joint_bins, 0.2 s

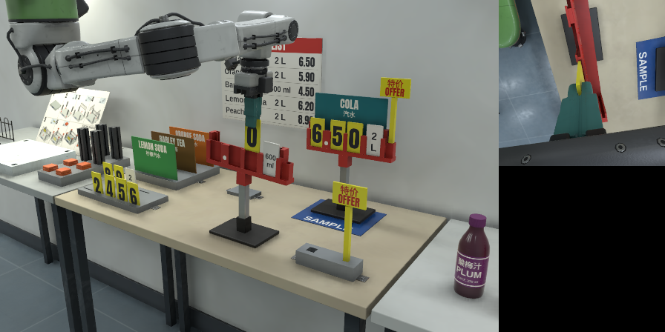R joints 89 97 -86 98 -79 93 -85, 692 -273 1140, 0 6 -100, 100 8 0, 3. Torso joints 487. Base. Camera -177 -1060 1389, 70 65 -30, 67 -74 -2

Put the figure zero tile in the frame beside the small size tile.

128 126 127 128 128 127 128 0 128 128 128 128
